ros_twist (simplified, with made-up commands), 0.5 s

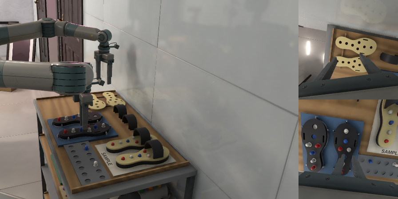R 510 -233 76, 0 1 -100, -1 -100 -1, 28. L 746 180 135, 0 0 -100, 32 -95 0, 90. Base. Camera 173 -1457 726, 44 81 -38, 89 -45 7

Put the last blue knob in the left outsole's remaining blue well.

right_twist: {linear: {x: -0.034, y: -0.182, z: -0.055}, angular: {x: 0.00, y: 0.00, z: 0.00}}
right_gripper: {position: 0.028}
left_twist: {linear: {x: 0.000, y: -0.001, z: 0.000}, angular: {x: 0.00, y: 0.00, z: 0.00}}
left_gripper: {position: 0.090}
cmd_vel: {linear: {x: 0.000, y: 0.000}, angular: {z: 0.000}}
